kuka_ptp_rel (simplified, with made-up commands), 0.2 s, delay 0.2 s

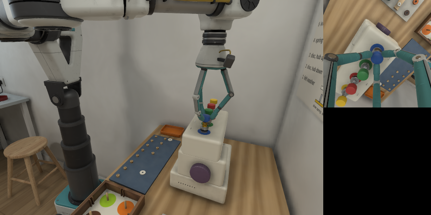R joints 94 34 -91 67 -88 92 38, 644 -176 288, 0 0 -100, -100 9 0, 22, tips 0 -18 198, 15 8 199, -16 8 199. Torso joints 424. Base. Camera 615 -671 500, -20 91 -36, 98 22 1

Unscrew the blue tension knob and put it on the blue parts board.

PTP_REL {A1 -0.20, A2 -0.22, A3 0.37, A4 -0.34, A5 -0.24, A6 0.37, A7 -23.99}
GRIP(7.6)
